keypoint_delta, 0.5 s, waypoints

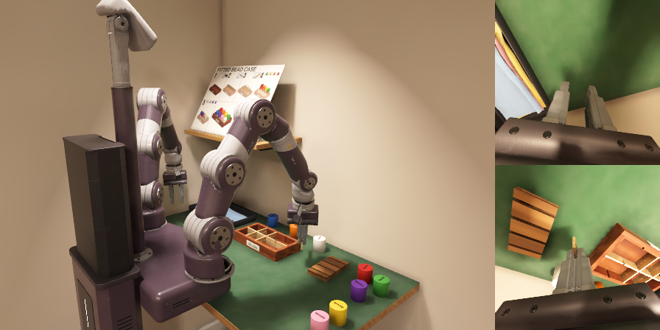R 176 523 1097, 4 98 20, -99 0 17, 3. L -297 511 1451, 4 100 0, -99 4 -16, 27. Base. Camera 613, 0 24 97, 100 0 0

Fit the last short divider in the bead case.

R405502570518499479537499497 L500500500
